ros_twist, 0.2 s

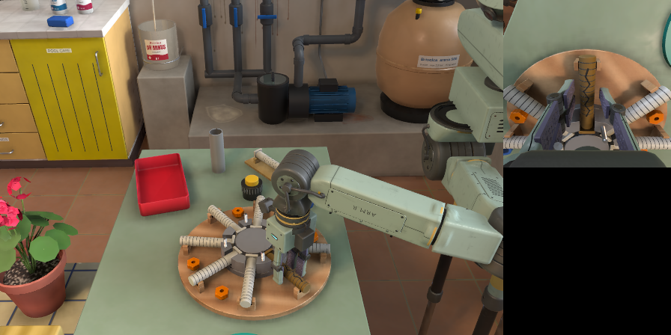R 600 238 52, 4 -4 -100, 75 66 0, 38. Base. Camera 626 929 775, 5 -83 -56, -100 -4 -2

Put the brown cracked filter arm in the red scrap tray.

twist: {linear: {x: -0.001, y: 0.002, z: -0.001}, angular: {x: 0.00, y: 0.00, z: 0.00}}
gripper: {position: 0.015}
cmd_vel: {linear: {x: 0.000, y: 0.000}, angular: {z: 0.00}}
